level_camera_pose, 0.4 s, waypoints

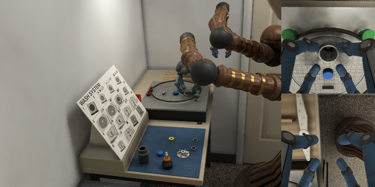R 462 632 1834, 0 100 0, 49 0 -87, 68, tips 0 -43 179, 44 1 178, 0 44 179, -44 0 179. L 202 715 1521, 0 100 -1, 50 -1 -87, 63, tips 0 41 179, 41 0 179, 0 -41 179, -41 0 179. Camera 1679, -4 43 90, 100 10 0
R615658709500600500549500413068t500500500i500500500m500500500r500500500 L550679630500600499550499413063t500500500i500500500m500500500r500500500

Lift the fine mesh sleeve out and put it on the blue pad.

R615658708500600500549500413068t500499500m501499500 L550684630500600499550500413063
